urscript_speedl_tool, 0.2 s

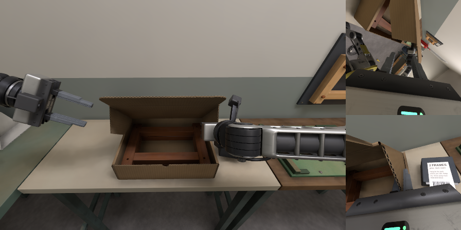R 136 325 358, -1 58 82, 100 1 1, 3. L -232 214 287, 86 49 10, 40 -80 45, 44. Base. Head 0 37. Camera 1347, 0 60 80, 100 0 0

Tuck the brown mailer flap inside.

speedl(in_tool([0.000, 0.000, 0.000, 0.00, 0.00, 0.00]), a=5) # right
rq_move(246) # right
speedl(in_tool([-0.017, 0.095, -0.007, -0.84, -0.88, -0.93]), a=5) # left
rq_move(153) # left
set_base([0.000, 0.000, 0.00])
set_head([0.00, 0.00])
